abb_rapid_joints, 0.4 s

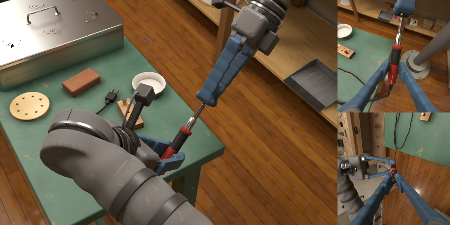R joints 105 27 -102 106 98 -44 -64, 553 98 1086, 32 65 -69, -18 -68 -71, 6. L joints 73 34 -60 59 -111 126 47, 592 184 1001, -31 -64 -71, -90 44 0, 19. Camera 451 641 1627, 21 -65 -73, -94 -34 4
T_ROB_R: MoveAbsJ [105.3,26.6,-101.7,106.1,97.6,-43.8,-64.3], vmax, fine, tool0;
T_ROB_R: g_MoveTo 6.5;
T_ROB_L: MoveAbsJ [72.7,34.3,-60.1,59.4,-111.3,126.1,47.3], vmax, fine, tool0;
T_ROB_L: g_MoveTo 19.2;

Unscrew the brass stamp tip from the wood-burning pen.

T_ROB_R: MoveAbsJ [101.9,27.2,-97.5,106.1,97.1,-47.8,-125.3], vmax, fine, tool0;
T_ROB_R: g_MoveTo 0.0;
T_ROB_L: MoveAbsJ [72.7,34.3,-60.1,59.2,-111.3,126.2,47.2], vmax, fine, tool0;
T_ROB_L: g_MoveTo 0.4;
